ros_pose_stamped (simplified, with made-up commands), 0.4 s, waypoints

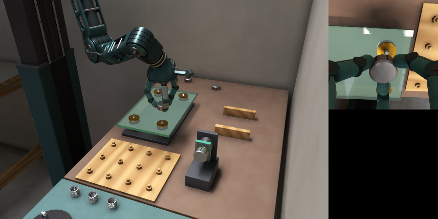R 442 -121 133, 1 0 -100, -49 -87 -1, 32, tips 0 -24 151, 21 12 152, -22 13 152. Base. Camera 762 -924 619, -32 80 -51, 94 35 -3
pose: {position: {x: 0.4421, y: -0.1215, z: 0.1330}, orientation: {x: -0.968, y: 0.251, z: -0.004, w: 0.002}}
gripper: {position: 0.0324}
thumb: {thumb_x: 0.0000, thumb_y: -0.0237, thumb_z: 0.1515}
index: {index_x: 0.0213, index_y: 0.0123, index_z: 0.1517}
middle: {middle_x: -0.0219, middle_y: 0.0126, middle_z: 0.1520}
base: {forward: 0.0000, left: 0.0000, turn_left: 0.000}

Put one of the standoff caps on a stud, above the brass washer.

pose: {position: {x: 0.4387, y: -0.1274, z: 0.1316}, orientation: {x: -0.967, y: 0.254, z: -0.001, w: -0.001}}
gripper: {position: 0.0175}
thumb: {thumb_x: 0.0000, thumb_y: -0.0097, thumb_z: 0.1450}
index: {index_x: -0.0007, index_y: 0.0023, index_z: 0.1407}
middle: {middle_x: 0.0001, middle_y: 0.0026, middle_z: 0.1410}
